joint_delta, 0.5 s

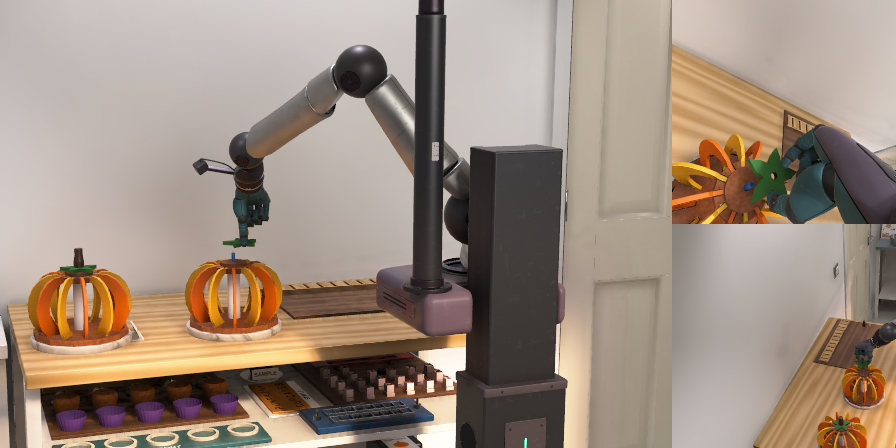R joints -72 39 -37 89 -16 42 75, 513 334 204, 0 0 -100, 94 -33 0, 19, tips 15 23 125, 15 70 125, 6 44 67, -10 42 60, -22 40 54. Torso joints 771. Base. Camera -1805 968 637, 93 -34 -17, -34 -94 0

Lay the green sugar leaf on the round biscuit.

R483521503491504500525485t500505499i500495499m500500500r500500500l500500500 B500500500
